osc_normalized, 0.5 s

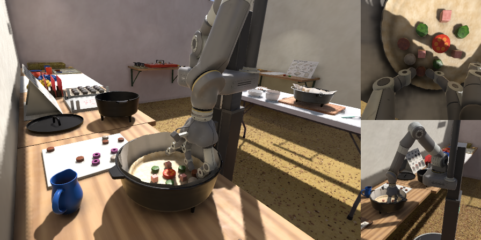R 381 255 70, 0 -3 -100, -16 -99 3, 22, tips 0 -24 176, 30 118 163, 0 21 178, -30 122 159. Base. Camera 810 601 439, -66 -66 -35, -72 70 5

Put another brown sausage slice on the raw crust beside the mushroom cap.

[0.000, 0.000, 0.000, 0.000, 0.000, 0.000, 0.64, 0.000, -0.026, 0.005, 0.000, -0.026, 0.022, 0.000, 0.030, 0.007, 0.000, 0.000, 0.000, 0.000, 0.000, 0.000]
